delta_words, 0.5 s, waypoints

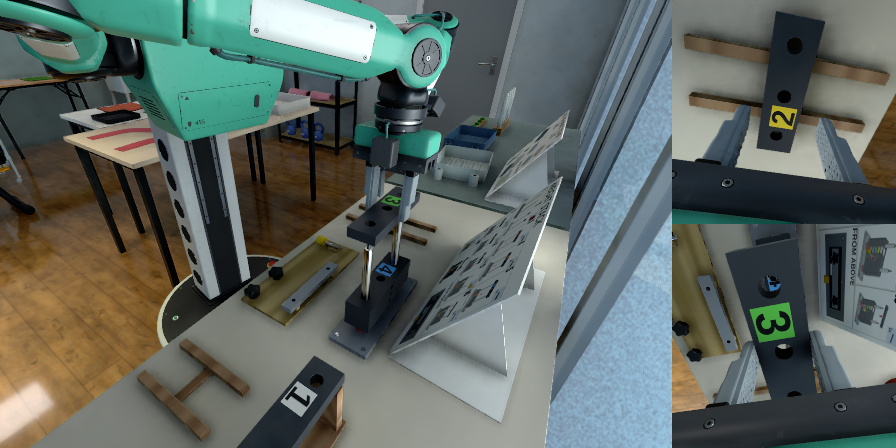R 81 244 444, -4 100 -6, 83 0 -56, 45. L 148 373 746, 4 100 6, -83 0 55, 59. Base. Camera 462, 0 53 85, 100 -1 0

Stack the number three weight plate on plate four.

R down 69 near 1 tipaway 0 close 13 L down 7 tipaway 0 B500500500
